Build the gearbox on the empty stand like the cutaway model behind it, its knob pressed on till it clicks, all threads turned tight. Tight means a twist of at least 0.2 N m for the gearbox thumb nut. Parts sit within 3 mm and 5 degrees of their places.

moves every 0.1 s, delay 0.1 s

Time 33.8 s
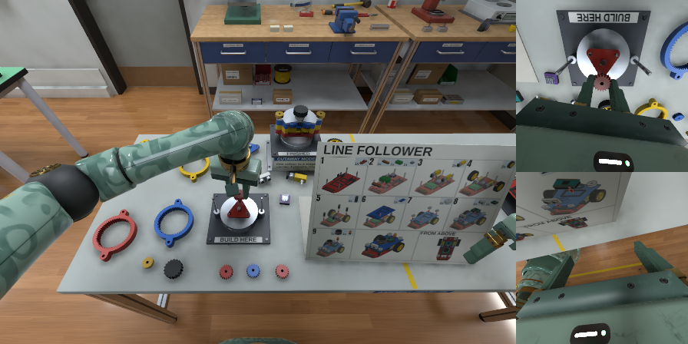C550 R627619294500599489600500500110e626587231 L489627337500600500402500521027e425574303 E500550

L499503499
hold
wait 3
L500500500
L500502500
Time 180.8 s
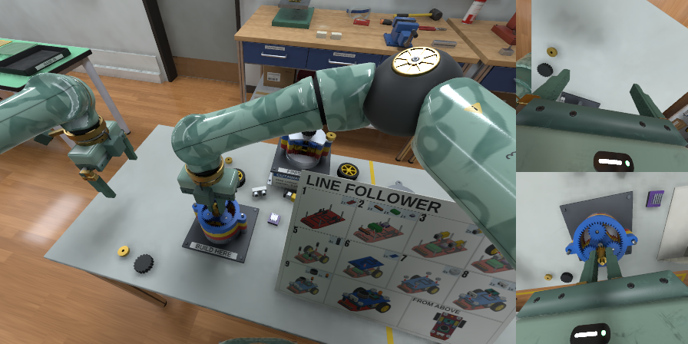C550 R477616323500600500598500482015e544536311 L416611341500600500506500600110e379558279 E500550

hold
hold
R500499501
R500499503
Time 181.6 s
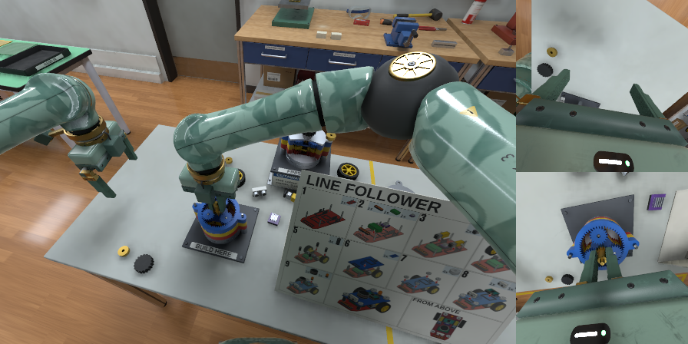C550 R477617324500600500598500482015e544537311 L416611340500600500506500600110e379558279 E500550

R500504500
R500505499
R500505499
R500505499
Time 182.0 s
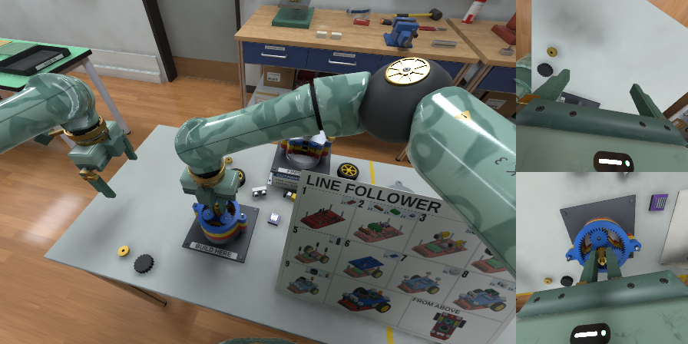C550 R477620324500600500598500482015e544538311 L416611341500600500506500600110e379558279 E500550

R501504500
R501503500
R500502499
R500501499
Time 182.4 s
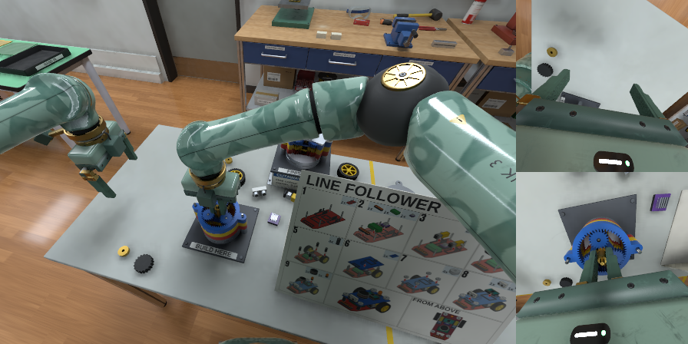C550 R477621324500600500598500482015e543539311 L416611341500600500506500600110e379558279 E500550

hold
hold
R500499500
hold
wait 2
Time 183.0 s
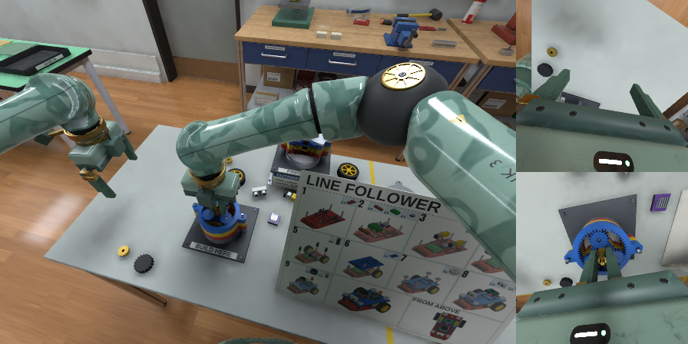C550 R477621324500600500598500482015e543539311 L416611341500600500506500600110e379558279 E500550

R500500499500500500510
R500500499500500500509
hold
hold
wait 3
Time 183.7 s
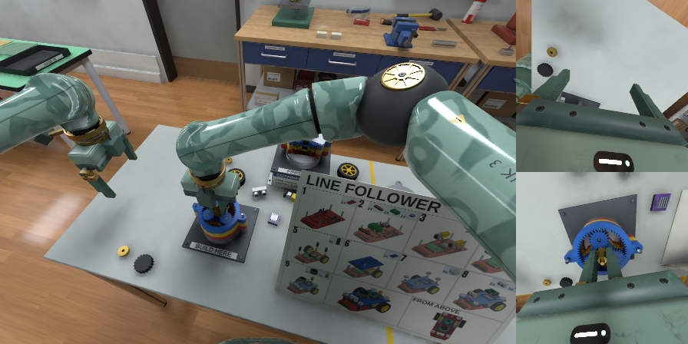C550 R477621324500600500598500482024e543539311 L416611341500600500506500600110e379558279 E500550

R501493500
R501484500
R500468500
R500451499
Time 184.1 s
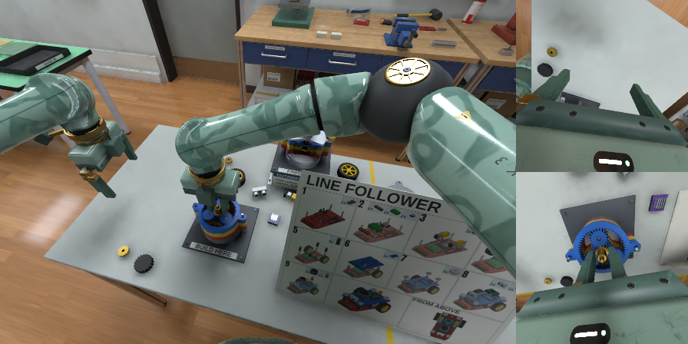C550 R478618324500600500598500482024e544537311 L416611340500600500506500600110e379558279 E500550

R507441501
R518441503
R536456505
R553478508500500500516
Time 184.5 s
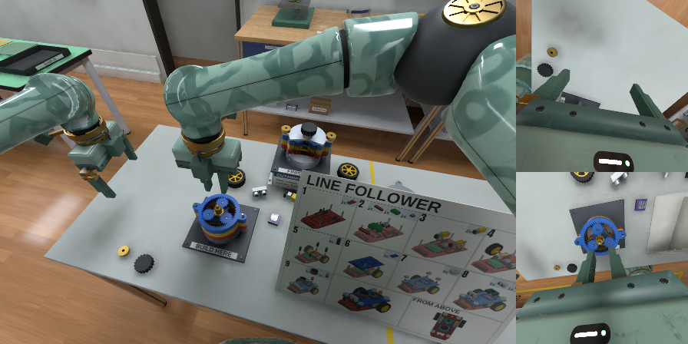C550 R481596325500600500598500482024e550523310 L416611341500600500506500600110e380558279 E500550

R563495510
R566503511
R566506510
R567507510
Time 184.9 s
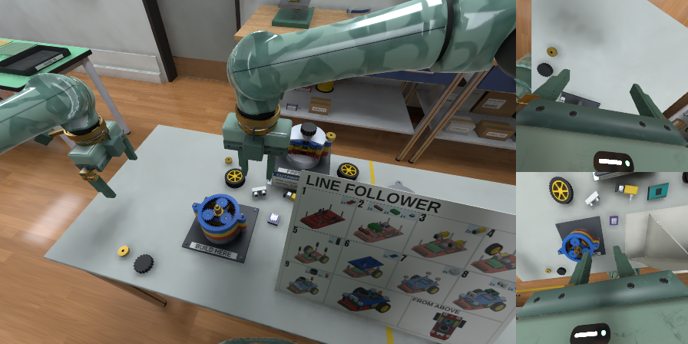C550 R505591329499600501598501482040e573519309 L416611340500600500506500600110e379558279 E500550

R567508510
R567510510
R566513510
R564516510
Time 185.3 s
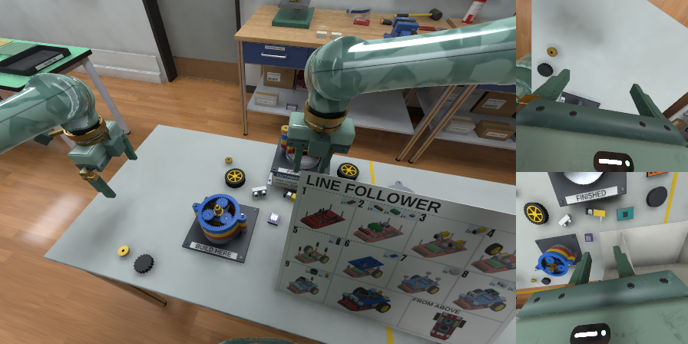C550 R533594334499600501598501482040e597522303 L416611341500600500506500600110e379558279 E500550

R564520510
R563523510
R561525510
R560526510
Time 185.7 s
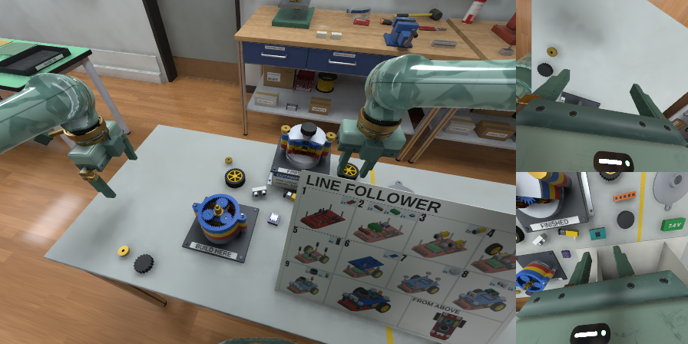C550 R560602338499600500598501482040e614530293 L416611341500600500506500600110e379558279 E500550

R559526509
R559527509
R559527510
R560528511
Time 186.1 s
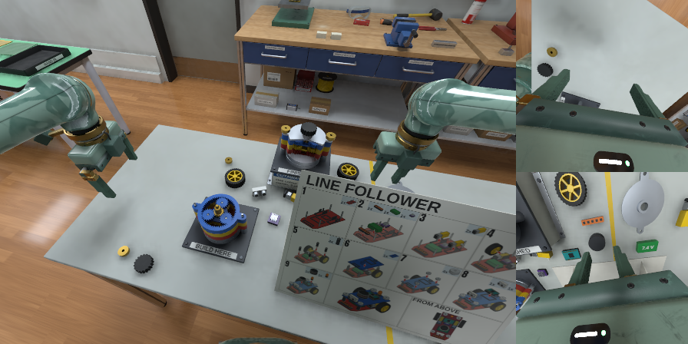C550 R585613343500600500598500482040e624538284 L416611341500600500506500600110e379558279 E500550

R555530509
R548534508
R532533505
R513526503
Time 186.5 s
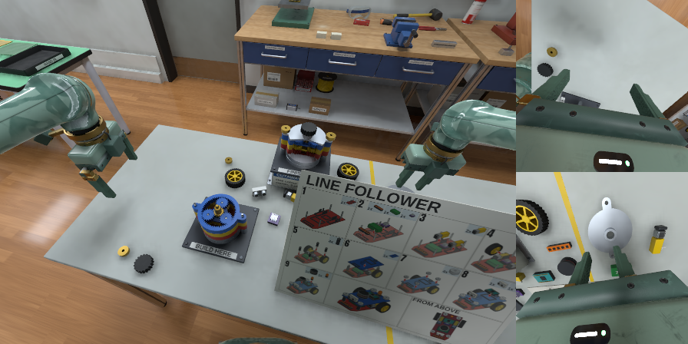C550 R609627346500600500598500482040e626546281 L416611341500600500506500600110e379558279 E500550

R502515501
R499506500
hold
hold
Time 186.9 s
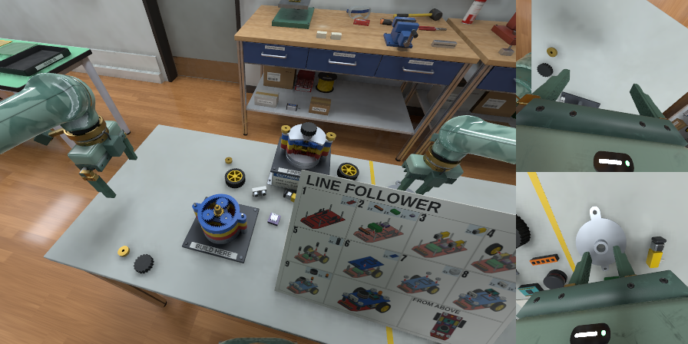C550 R613634347500600500598500482040e625550282 L416611341500600500506500600110e379558279 E500550

hold
R499506501
R499513501
R500517501e494506506
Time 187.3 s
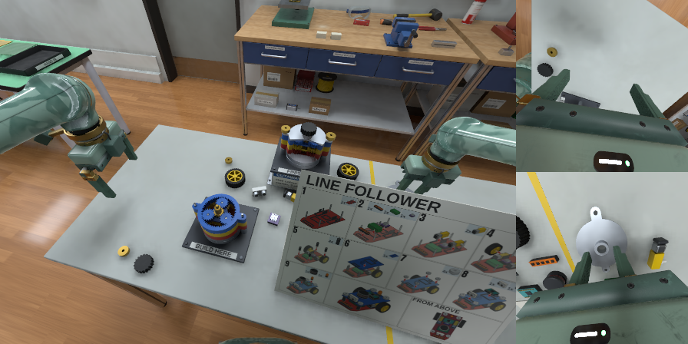C550 R612636348500600500598500482040e624550282 L416611341500600500506500600110e379558279 E500550

R501515501
R500509500
hold
hold
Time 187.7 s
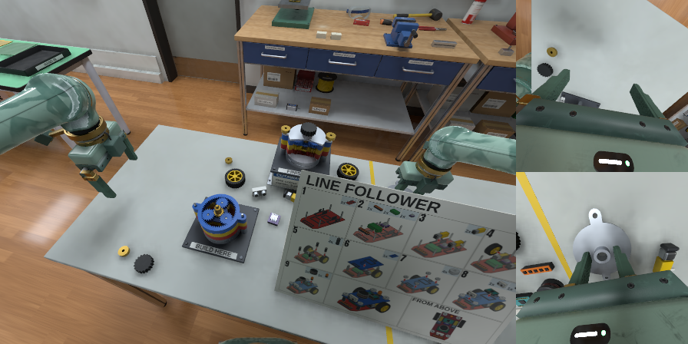C550 R613642348500600500598500482040e622553284 L416611341500600500506500600110e379558279 E500550

hold
R500499500500500500460
hold
hold
hold
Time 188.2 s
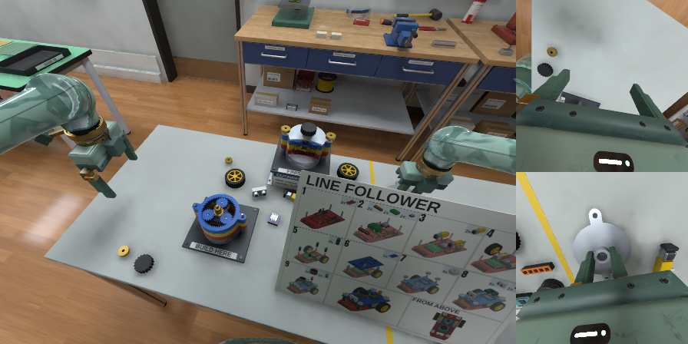C550 R613642348500600500598500482027e622553284 L416611341500600500506500600110e379558279 E500550

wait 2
R500491499
R499481499
R497465499500497500500
R493452497500492500500
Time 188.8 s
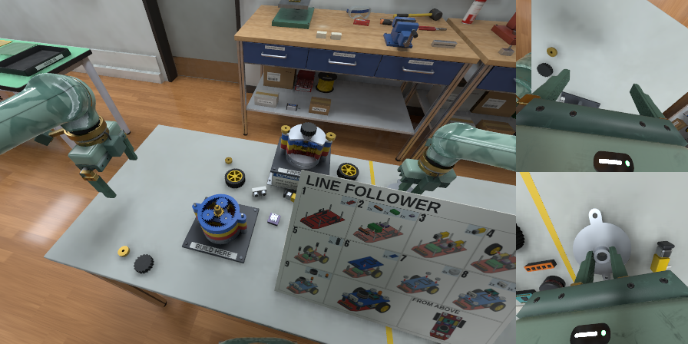C550 R612638348500600500598500482027e623551283 L416611341500600500506500600110e379558279 E500550

R481449492500481500500
R469454487499468501500
R462457484499461501500e505481493
R461460484500459500500
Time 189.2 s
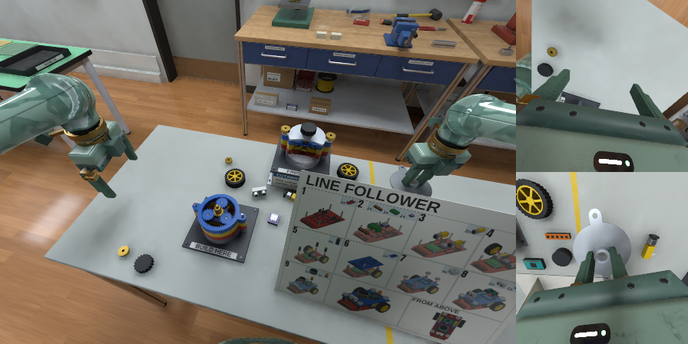C550 R605619345500600501600500509027e628543279 L416611341500600500506500600110e379558279 E500550

R460460483500458500500
R460461483499459500500
R462462484499461500500
R465466485499464501500
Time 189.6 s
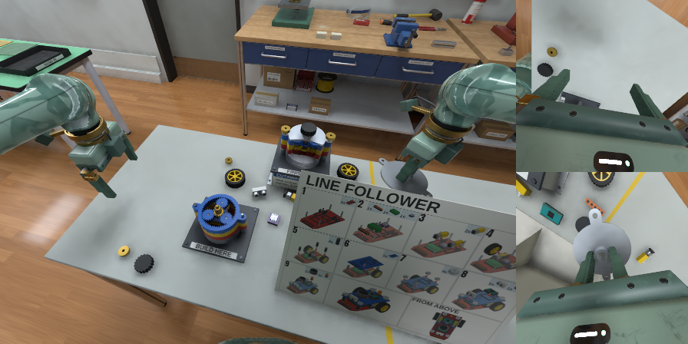C550 R589602338500600501577499564027e628537278 L416611341500600500506500600110e379558279 E500550

R474474488499472501500
R483483492500482500500
R491492496500491500500
hold
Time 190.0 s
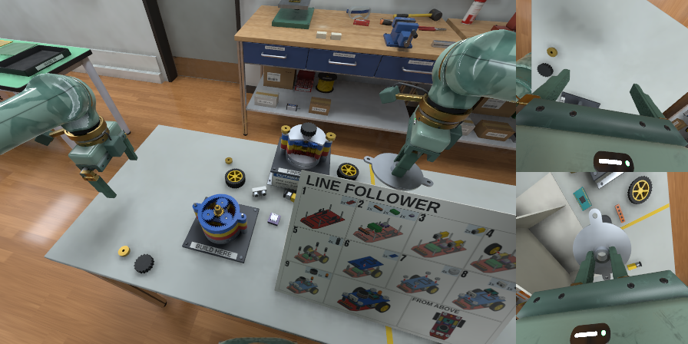C550 R578591333500600500546499589027e627533280 L416611341500600500506500600110e379558279 E500550

hold
hold
B501503504
B502514514
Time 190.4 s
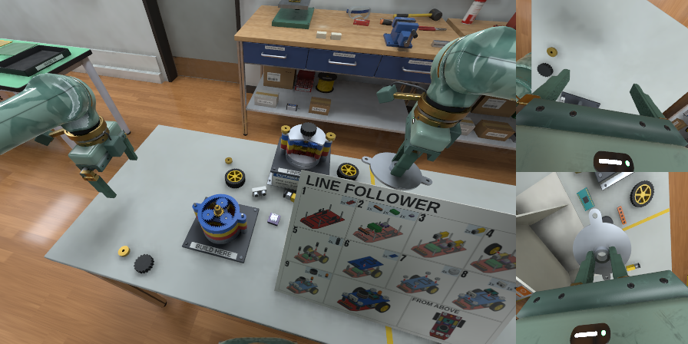C550 R577591333500600500543500590027e626533280 L416611341500600500506500600110e379558279 E500550

B503528528
B504541541
B505550549
B506555554
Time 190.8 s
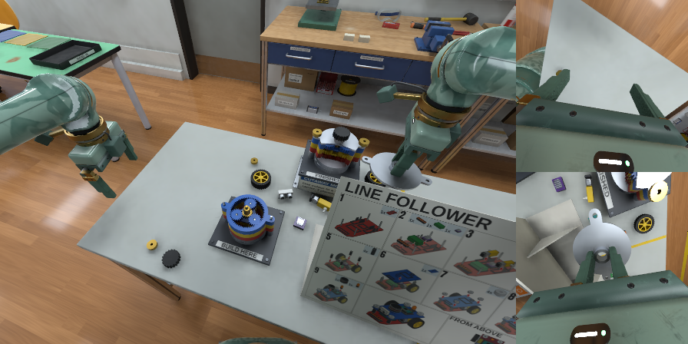C550 R576591333500600500543500590027e630533277 L416611341500600500506500600110e383558281 E500550

B506553552
B505547548
B504537537
B503524525
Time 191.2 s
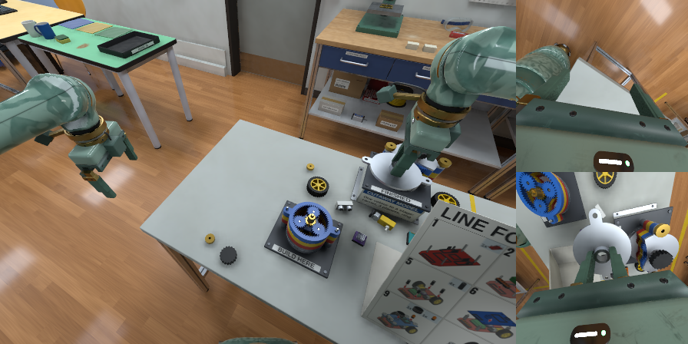C550 R577590333500600500543500590027e630533277 L417612341501600500506500600110e383558280 E500550

B501510510
hold
hold
hold
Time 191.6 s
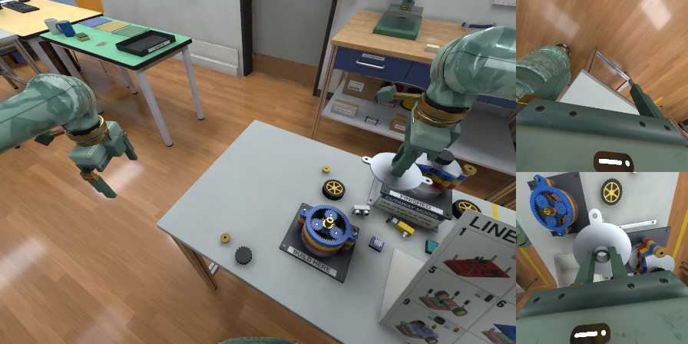C550 R577591333500600500543500590027e626533280 L416611341500600500506500600110e379558279 E500550

hold
hold
hold
R500500499
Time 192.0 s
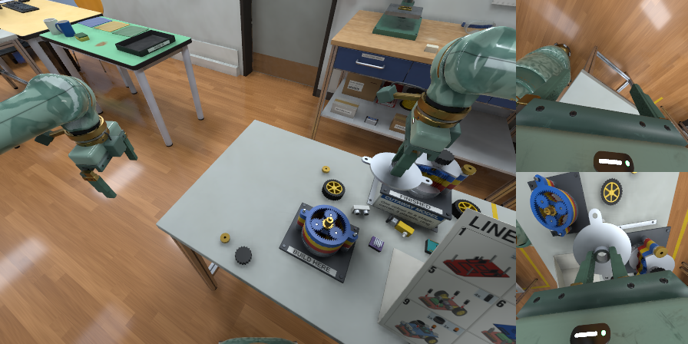C550 R577591333500600500543500590027e626533280 L416611341500600500506500600110e380558279 E500550

R492502496
R482504492
R468509486
R456514480
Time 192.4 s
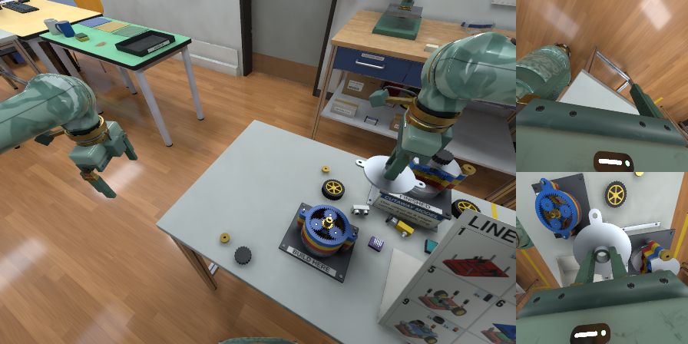C550 R572592331500600501544499590027e625533281 L416611341500600500506500600110e379558279 E500550

R447517477
R445518476
R450523478
R459527482
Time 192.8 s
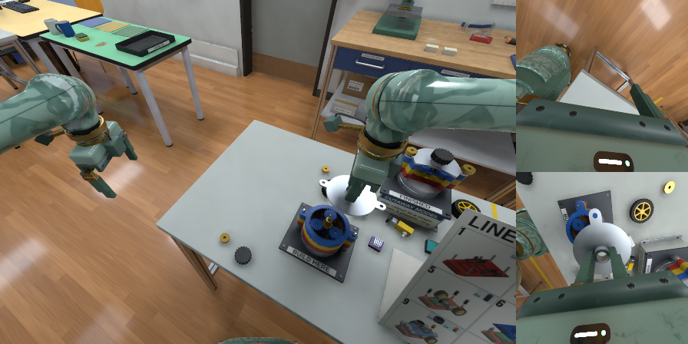C550 R550600322501600501543499590027e617534291 L416611341500600500506500600110e380558279 E500550

R475527489
R491521495
R499512499
hold
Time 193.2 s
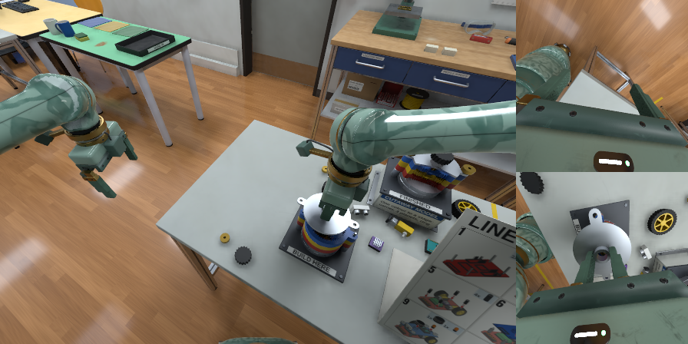C550 R541611318500600500543500590027e609539298 L416611341500600500506500600110e379558279 E500550

hold
hold
R501499499
R503500498
R504501498
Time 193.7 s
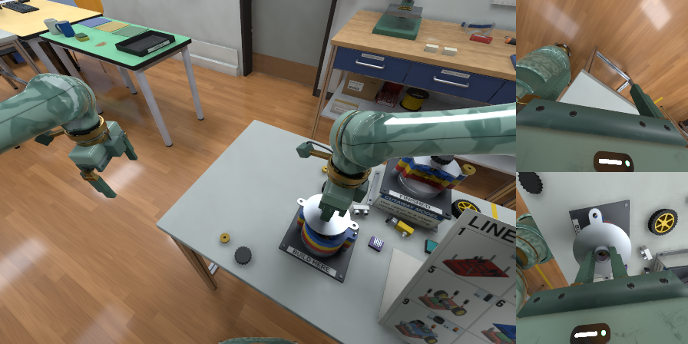C550 R541611318500600500543500590027e609540298 L416611341500600500506500600110e379558279 E500550

R505501498
R505500498
R505501498
R503502498
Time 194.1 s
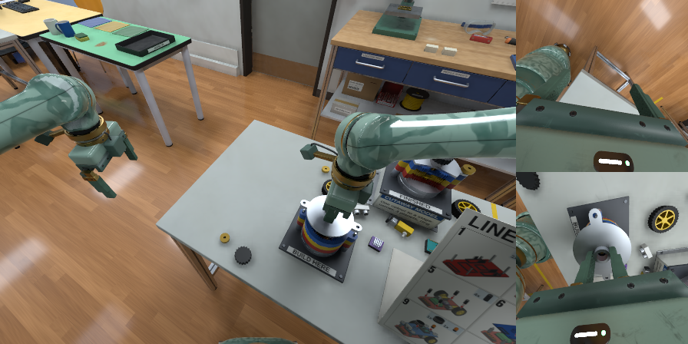C550 R543612317500600501543500590027e610540297 L416611341500600500506500600110e379558279 E500550

R501503499
R500504499
R500504499
R500504499
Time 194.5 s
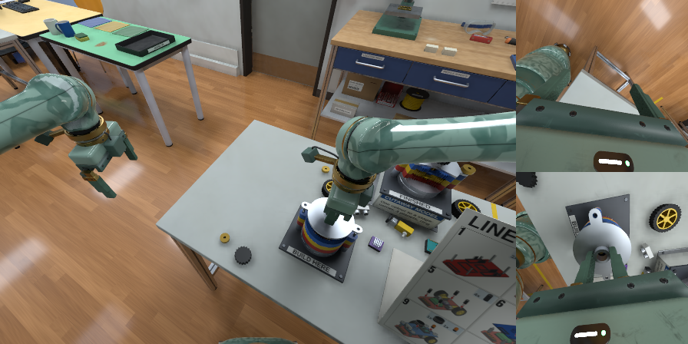C550 R544613317500600500543500590027e611541296 L416611341500600500506500600110e379558279 E500550

R500504500
R500504500
R501504499
R501504499
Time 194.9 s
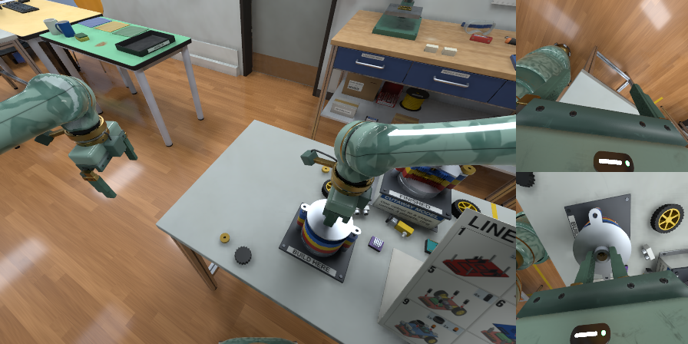C550 R543615317500600500543500590027e611543297 L416611341500600500506500600110e379558279 E500550

R501506499
R500499500
hold
hold
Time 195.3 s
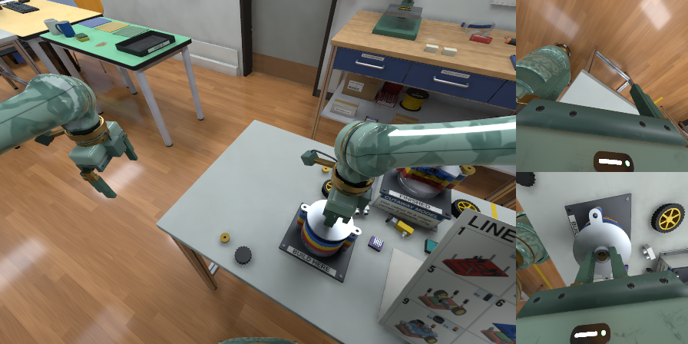C550 R544615317500600500543500590027e611543296 L416611341500600500506500600110e379558279 E500550

hold
hold
hold
R500495500
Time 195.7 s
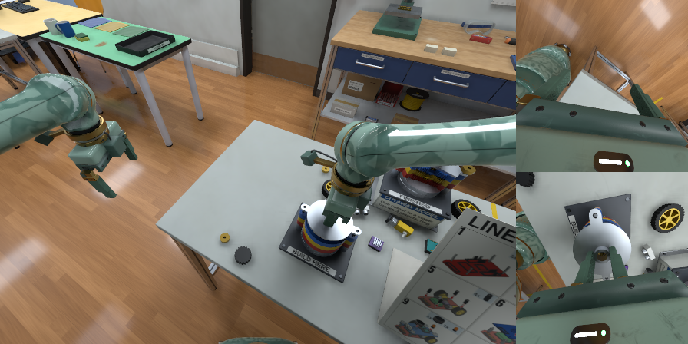C550 R544615317500600500543500590027e611543297 L416611341500600500506500600110e379558279 E500550

R500492499
R500490499
R500490499
R500493500
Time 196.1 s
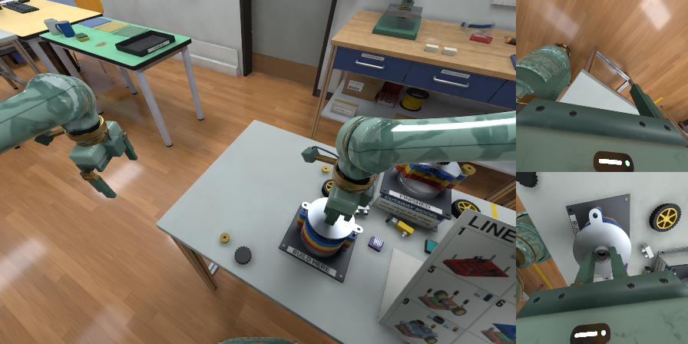C550 R544612317500600500543499590027e611541296 L416611341500600500506500600110e379558279 E500550

hold
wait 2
R500500499
R500502500
R501504500
